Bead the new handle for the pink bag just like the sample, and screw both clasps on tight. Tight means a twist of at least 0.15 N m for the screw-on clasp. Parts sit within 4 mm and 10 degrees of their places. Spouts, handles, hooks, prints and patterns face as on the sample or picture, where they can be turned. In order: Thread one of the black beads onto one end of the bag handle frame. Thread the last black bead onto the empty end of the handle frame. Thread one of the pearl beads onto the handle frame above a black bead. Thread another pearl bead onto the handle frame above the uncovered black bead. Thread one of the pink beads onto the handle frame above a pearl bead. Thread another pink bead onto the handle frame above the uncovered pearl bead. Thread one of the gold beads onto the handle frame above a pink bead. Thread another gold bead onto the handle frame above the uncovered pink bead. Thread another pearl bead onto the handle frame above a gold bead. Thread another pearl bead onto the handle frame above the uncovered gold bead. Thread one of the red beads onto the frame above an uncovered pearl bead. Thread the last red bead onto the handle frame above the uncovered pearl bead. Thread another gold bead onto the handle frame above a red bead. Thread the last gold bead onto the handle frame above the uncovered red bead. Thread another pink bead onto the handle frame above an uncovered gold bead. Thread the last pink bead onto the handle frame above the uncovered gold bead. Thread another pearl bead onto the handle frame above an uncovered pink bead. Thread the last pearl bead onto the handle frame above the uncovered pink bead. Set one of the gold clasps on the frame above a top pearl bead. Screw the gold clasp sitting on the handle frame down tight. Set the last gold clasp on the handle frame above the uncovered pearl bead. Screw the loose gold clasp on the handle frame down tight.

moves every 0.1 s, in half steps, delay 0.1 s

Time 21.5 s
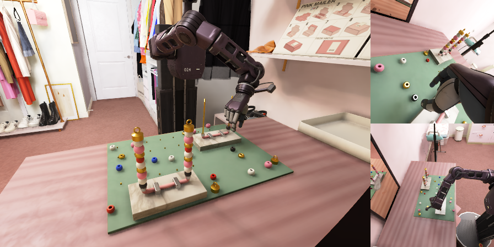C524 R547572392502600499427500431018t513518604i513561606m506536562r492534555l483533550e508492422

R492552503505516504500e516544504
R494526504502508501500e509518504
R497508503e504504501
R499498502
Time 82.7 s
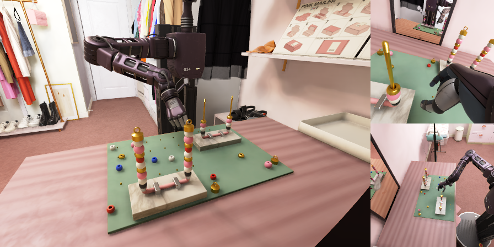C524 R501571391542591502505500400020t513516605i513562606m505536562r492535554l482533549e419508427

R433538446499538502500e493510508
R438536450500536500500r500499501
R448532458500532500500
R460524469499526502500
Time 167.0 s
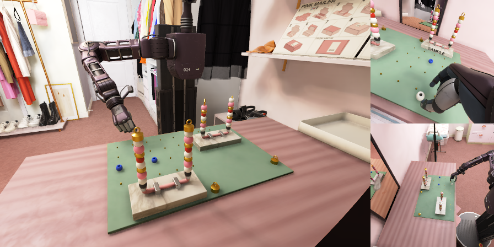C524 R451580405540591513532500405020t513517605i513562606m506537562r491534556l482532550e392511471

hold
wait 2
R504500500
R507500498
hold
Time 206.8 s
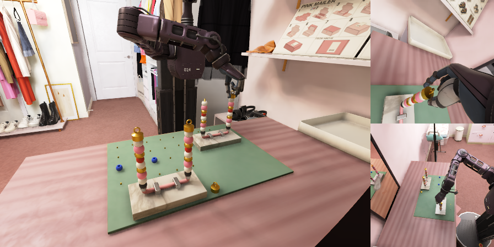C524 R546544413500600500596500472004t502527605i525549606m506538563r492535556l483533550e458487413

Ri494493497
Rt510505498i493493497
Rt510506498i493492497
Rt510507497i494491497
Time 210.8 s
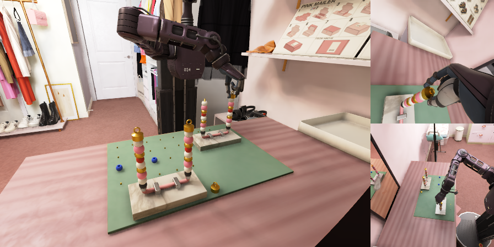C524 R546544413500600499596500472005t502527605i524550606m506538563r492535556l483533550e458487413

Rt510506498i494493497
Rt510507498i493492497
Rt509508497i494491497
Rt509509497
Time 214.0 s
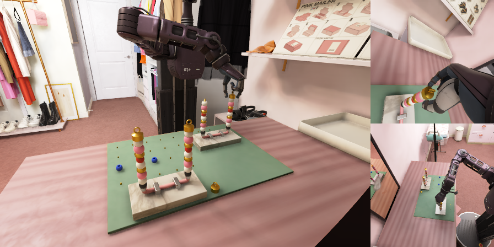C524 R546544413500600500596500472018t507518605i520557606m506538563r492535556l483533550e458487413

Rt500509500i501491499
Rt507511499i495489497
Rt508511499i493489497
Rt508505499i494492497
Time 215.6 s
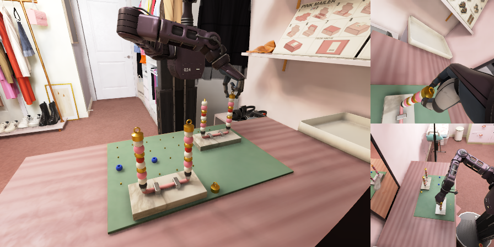C524 R546544413500600500596500472015t514520604i512555606m506538563r492535556l483533550e458487413

Rt488501500i511499500
Rt484505500i514495500
Rt488508500i511493500
Rt496509500i503492499
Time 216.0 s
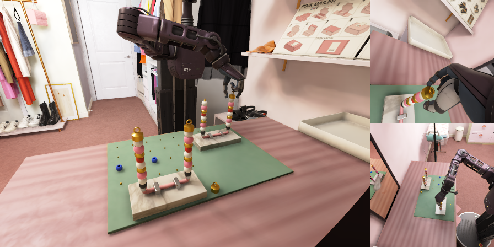C524 R546544413500600499596500472016t504518605i522556606m506538563r492535556l483533550e458487413

Rt505511499i497490498
Rt509511499i494489497
Rt509506500
Rt508504500i495492498
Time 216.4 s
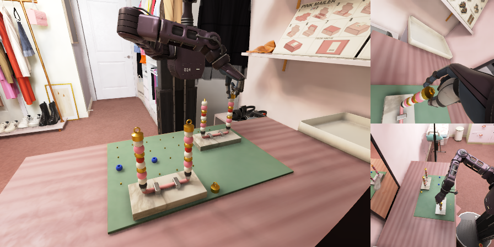C524 R546544413500600499596500472003t502528605i526549606m506538563r492535556l483533550e458487413

Rt508504499i494493497
Rt509505498i493493497
Rt510505498i493493497
Rt510506498i493492497
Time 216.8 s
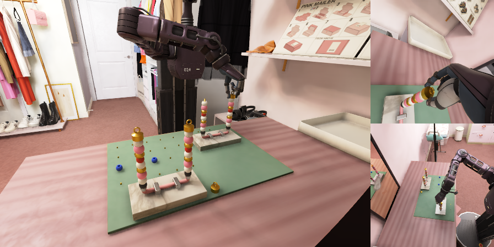C524 R546544413500600499596500472008t505525604i521552606m506538563r492535556l483533550e458487413

Rt510508498i494491497
Rt509509497
Ri498490497
Rt504498500i498502500
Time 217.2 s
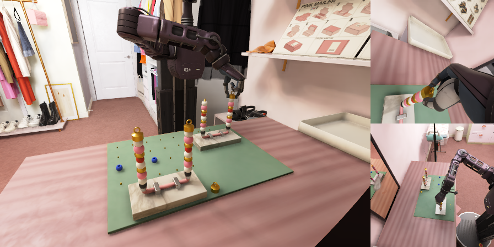C524 R546544413500600500596500472011t512522605i514553606m506538563r492535556l483533550e458487413

Rt503496500i499505500
Rt502495500i499506500
Rt497496500i502504500
Rt490499500i509500500
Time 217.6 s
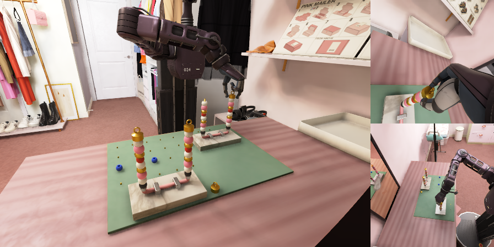C524 R546544413500600500596500472018t514517605i513558606m506538563r492535556l483533550e458487413

Rt485504500i514496500
Rt486507500i513493500
Rt493508500i506492500
Rt502510500i499491499
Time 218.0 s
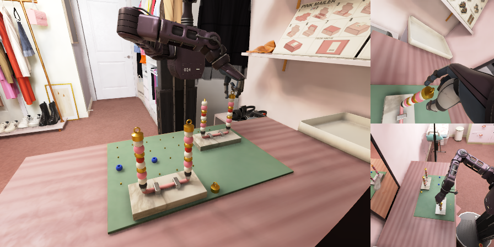C524 R546544413500600499596500472011t498522605i528552606m506538563r492535556l483533550e458487413

Rt508511499i494489497
Rt510508499i494491497
hold
Rt508505499i495493497
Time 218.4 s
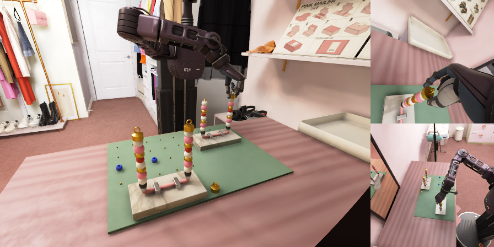C524 R546544413500600499596500472004t502527605i525549606m506538563r492535556l483533550e458487413

Rt508505499i494493497
Rt509505499i493493497
Rt510506498i493492497
Rt510507498i494492497
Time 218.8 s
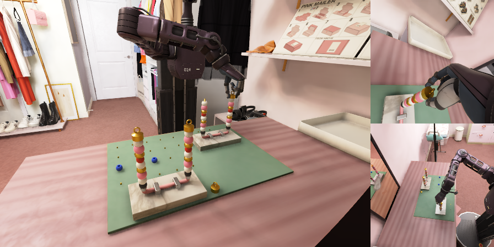C524 R546544413500600500596500472009t506524605i520552606m506538563r492535556l483533550e458487413

Rt510509497i495491497
hold
Rt505499500i497501500
Rt503497500i498503500
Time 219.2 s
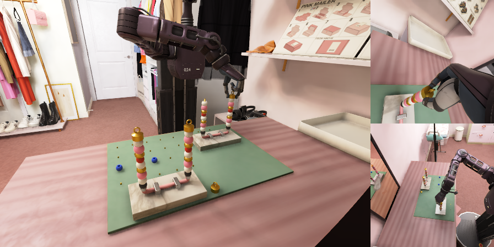C524 R546545413500600500596500472012t512522605i514553606m506538563r492535556l483533550e458487413

Rt503495500i498505500
Rt500496500i500504500
Rt493498500i506502500
Rt487502500i512498500
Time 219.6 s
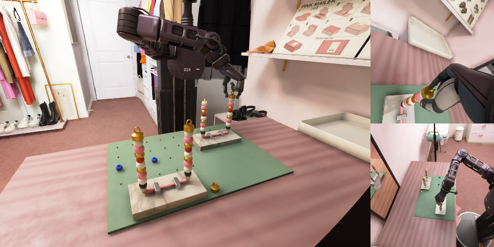C524 R546544413500600500596500472019t512517605i514558606m506538563r492535556l483533550e458487413

Rt485506500i514494500
Rt490508500i510493500
Rt498509500i502492499
Rt506511499i496490498
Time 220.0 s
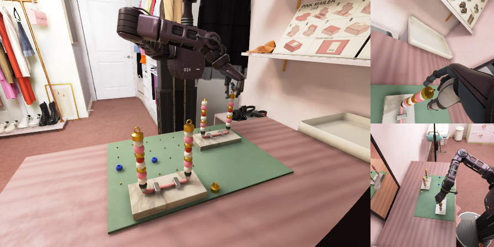C524 R546544413500600499596500472008t498524605i527551606m506538563r492535556l483533550e458487413

Rt508511499i493489497
Rt508505499i494492497
Rt508504499
Rt509504499i495493497
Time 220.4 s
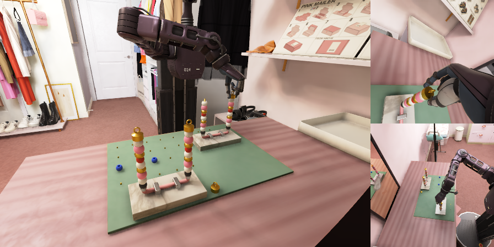C524 R546544413500600500596500472004t502527604i524550606m506538563r492535556l483533550e458487413

Rt509505499i494493497
Rt510505498i493492497
Rt511506498i493492497
Rt511507498i494491497
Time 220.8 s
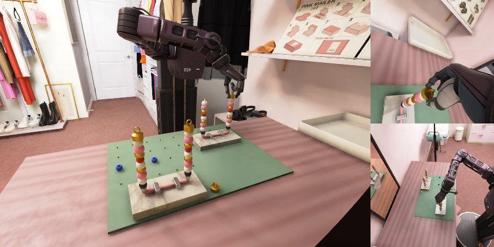C524 R546544413500600500596500472009t506524604i518552606m506538563r492535556l483533550e458487413

Rt511508498
hold
Rt506497500i498503500
Rt505494500i498506500
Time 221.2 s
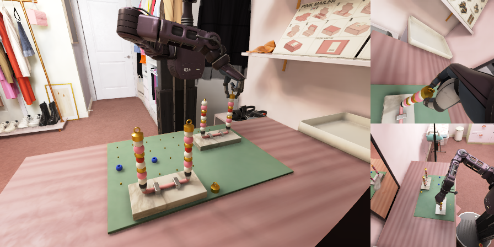C524 R546544413500600500596500472011t510522604i513553606m506538563r492535556l483533550e458487413

Rt504494500
Rt497496500i503504500
R501500503t489501500i510500500
Rt485505500i514495500
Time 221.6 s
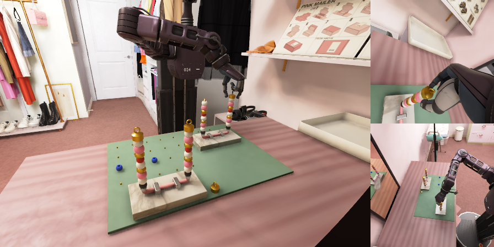C524 R546544413500600499596500472019t510517605i516558606m506538563r492535556l483533550e458487413

Rt487507500i513493500
Rt495508500i505492500
Rt503510500i498490499
Rt508512499i493489497
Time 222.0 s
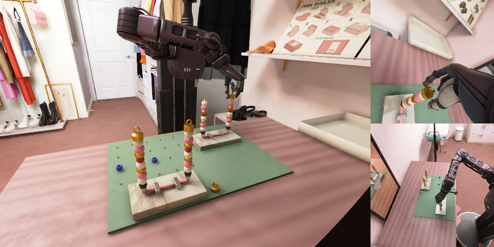C524 R546544413500600499596500472008t498524605i528551606m506538563r492535556l483533550e458487413

Rt509507499
Ri494492497
Rt508504499
Rt509504499i494492497
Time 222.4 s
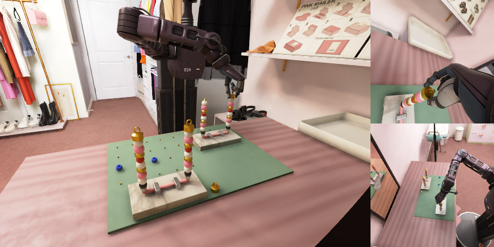C524 R546545413500600500596500472004t503527604i524550606m506538563r492535556l483533550e458487413

Rt509505499i493492497
Rt510505498
Rt512506498i494492496
Ri495491497
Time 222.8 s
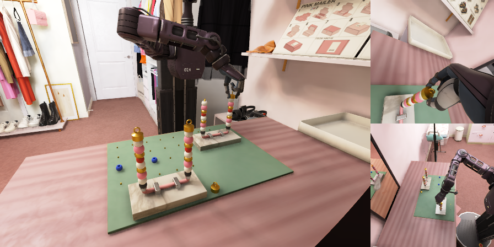C524 R546545413500600500596500473007t505525604i518552606m506538563r492535556l483533550e458488413

Rt512507498
Rt508507499i499492498
Rt504501499i499499499
Rt501492501i498509501
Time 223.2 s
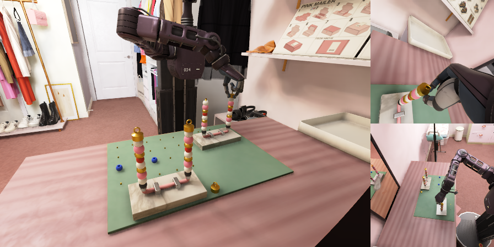C524 R546545413500600500596500472004t514526604i514548605m506538563r492535556l483533550e458487413

Rt501490501i498511501
hold
hold
Rt499498500
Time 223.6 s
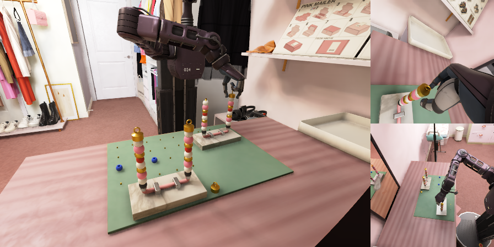C524 R546544413500600499596500472019t514517605i512558606m506538563r492535556l483533550e458487413

hold
Rt500501500
Rt499501500i501502499m500499500r500499500
Rt499502500
Rt499501500
R502500505500504500500t499500500i500502500
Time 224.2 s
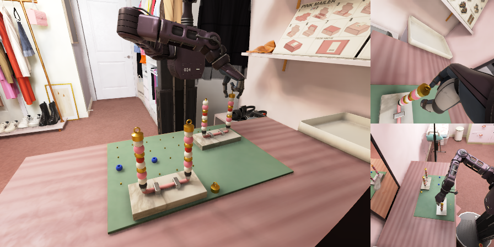C524 R546544413500600499596500472018t513518604i513560605m506537563r492534556l483533550e458487413

R502498507500508500500
R501498513500514500500
R502496516500520500500
R502498516502520501500
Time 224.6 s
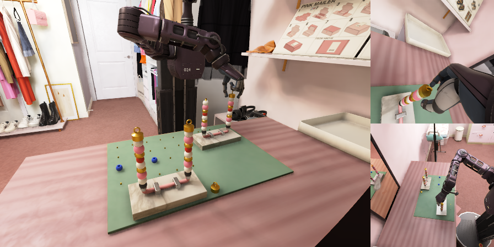C524 R546544414500600500594500466019t513518604i513561605m506537563r492534556l483533550e458487413

R502498512500516500500
R501498509
hold
hold
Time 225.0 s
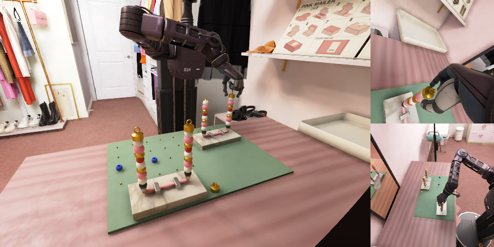C524 R546544416500600500590500457019t513518604i513561605m506537563r492534556l483533550e460486413

hold
Rt500505500i500496500
hold
Rt500505500i500496500
Rt500504500i500496500
Rt500504500i500496500
Rt500499500i500498500
Rt501513496i502488496m500500499r500500499l500500499
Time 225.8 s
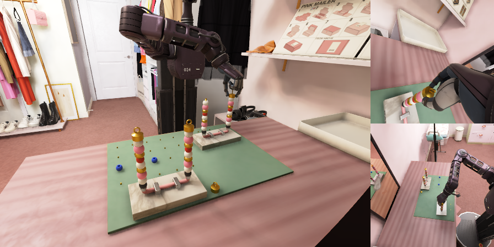C524 R546544416500600500590500457010t513524604i513555605m506537562r492534555l483533550e460486413

Rt503528488i505473488m500500497r499500497l500500498
Rt505540478i507463478
Rt505539478m500500497l500500498
Rt505539478i508463478m500500497r500500498l501500498
Rr500500498
Rm500500497r500500498l501500498
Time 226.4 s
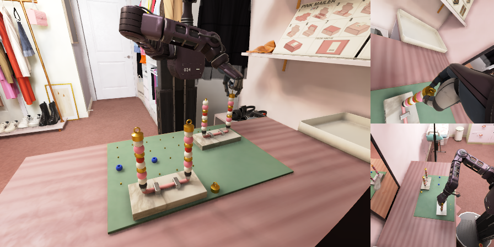C524 R546544416500600500590500457008t513526604i513555605m506537558r491534552l483533547e460486413

hold
Rm500500497r500500498l500500498
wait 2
R504504501m500500498r500501498l500501499
R504510501500502500500
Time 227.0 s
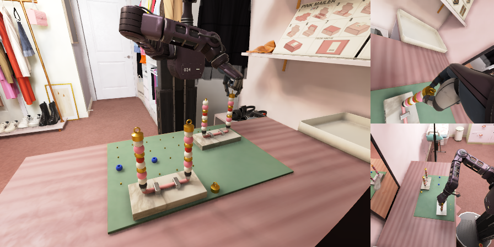C524 R546544416500600500590500457008t513525604i513555605m506537554r492534549l482533544e460487413

R501510503501506503500
R504508501501510503500
R504508501502514501500i508462477m500501500r500501499l500501499
R502508501500514500500
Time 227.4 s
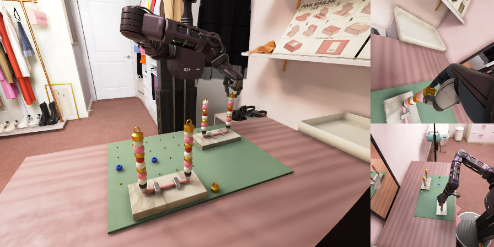C524 R546544417500600500588500452008t512526604i513555605m506537553r492535548l482534544e461487413

R502508501500514500500
R502508501501514503500
R502508501501514503500
R503508499502516501500
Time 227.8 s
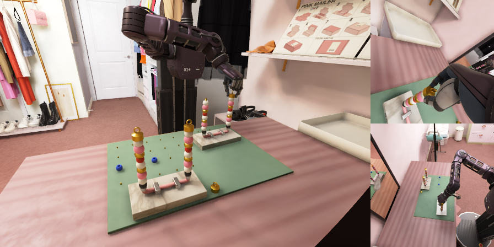C524 R546544417500600500583500444008t511526604i513555605m506538553r492536547l482535543e462486412

R502508501500516500500
R502508501500514500500e513498501
R503508499499514502500e511494500
R501508498501514503500
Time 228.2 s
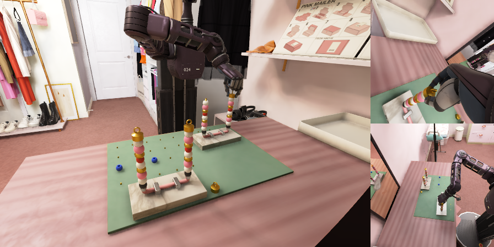C524 R546544417501600500577499436008t509526603i514555605m506538553r492536547l482535543e464486413

R501508498501514503500
R501508498502514501500t511537479i507463478r500501499
R501508498500516500500
R501508498499516502500t513538478
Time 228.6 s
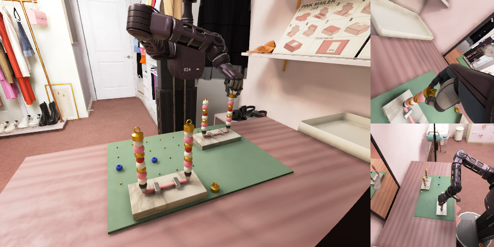C524 R546545417501600500570499429008t508526603i514554605m506538553r492536547l482535543e466485413

R500508500501516503500
R501508498502516501500
R501508498502514501500e512492503
R500508500499514502500e516486504
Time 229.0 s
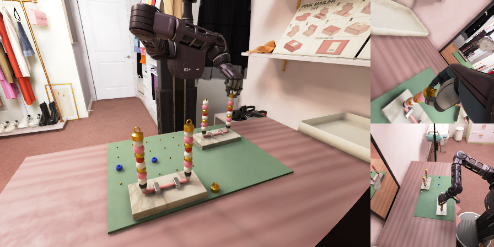C524 R546545417501600500564500423008t508526603i514554605m506538553r492536547l482535543e468485413

R500508500499512502500e513484505
R500508500501508503500t514538477
R499508497502506501500
R499508497502506501500
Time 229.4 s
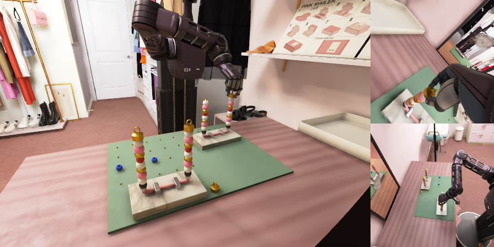C524 R546545417500600500559500419008t508526603i514554605m506538553r492536547l482535543e470482414

R500508500499506502500t515538477
R500508500499508502500e510492502
R500508500501510503500e513486505
R500508500502512501500e515484506
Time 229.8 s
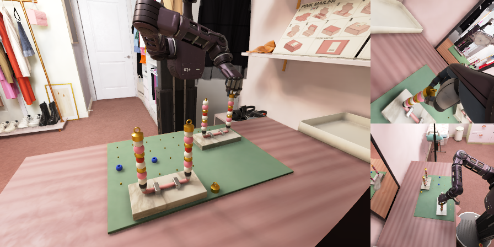C524 R546545417501600500556499417008t509526604i514555605m506538553r492536547l482535543e471482414

R500508500502512501500e513490505
Re509494504
R500508500501506503500t514538477i507464479
R500508500499506502500
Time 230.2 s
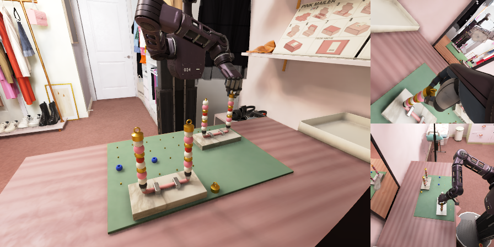C524 R546545417500600500551500414008t510526604i514555605m506538553r492536547l482535543e473478415

R502508501499508502500
R502508501e510496502
R502508501502506501500e509494504
R502508501502506501500e507494503
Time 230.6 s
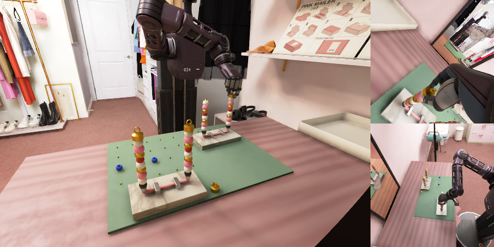C524 R546545417500600500548500412009t512526604i513555605m506538553r492536547l482535543e474477416

R502508501502508501500e507494503
hold
R502508501500506500500
R502508501500506500500
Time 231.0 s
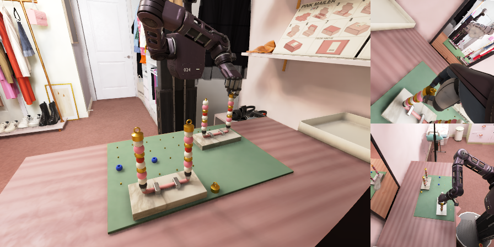C524 R546545416501600500545500411009t513525604i513555604m506538553r492536547l482535543e475476416

hold
hold
R502508501501508503500e513492505
R502508501501514503500e520484510
